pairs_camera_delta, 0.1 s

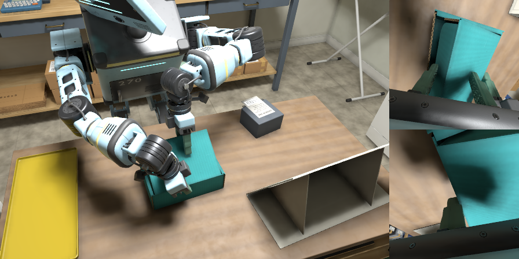R -23 177 902, 37 57 73, -29 -68 68, 0. L -33 47 949, 7 85 52, 36 46 -81, 61. Base. Camera 815, 1 -73 -68

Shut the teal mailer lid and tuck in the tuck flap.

R: position x=+0 y=+0 z=+0 rotation rx=+0.1 ry=+0.0 rz=+0.1 | L: position x=+1 y=+3 z=+1 rotation rx=-0.3 ry=+0.1 rz=-0.2 grip=-1 | base forward=+0 left=+0 turn_left=+0.0
